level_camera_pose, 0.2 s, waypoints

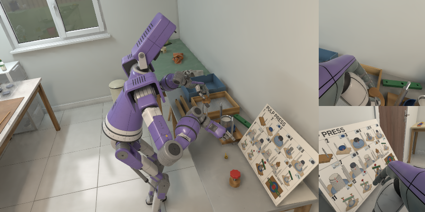R 267 856 986, 56 77 31, 49 -1 -87, 55, tips 15 -1 124, 15 94 126, 6 43 74, -10 40 66. L 211 815 1342, 42 75 -52, -78 0 -63, 10, tips 15 -29 124, 15 -63 125, 6 -45 63, -10 -42 56. Base. Camera 998, -7 54 84, 99 12 0
R567714497556577531549499413055t500500500i500500500m500500500r500500500 L553704585542575448422500437010t500500500i500500500m500500500r500500500 B500500500

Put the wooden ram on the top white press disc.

R567714497556577531549500413055r500500499 L564698545552575458437500422000t501486496i502513496 B499501500
